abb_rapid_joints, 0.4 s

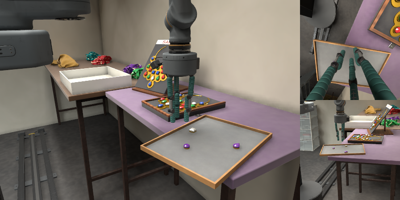R joints 10 8 52 125 -7 4 11, 491 -119 63, -1 0 -100, 39 92 -1, 34. Torso joints 842. Camera 98 -652 325, 46 84 -30, 87 -49 -3
MoveAbsJ [10.0,7.9,51.7,125.5,-7.5,3.8,10.6], vmax, fine, tool0;
g_MoveTo 33.9;
Set_torso [841.7];

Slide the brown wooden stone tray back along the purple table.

MoveAbsJ [4.9,27.3,51.9,127.6,-22.7,1.5,10.9], vmax, fine, tool0;
Set_torso [842.6];
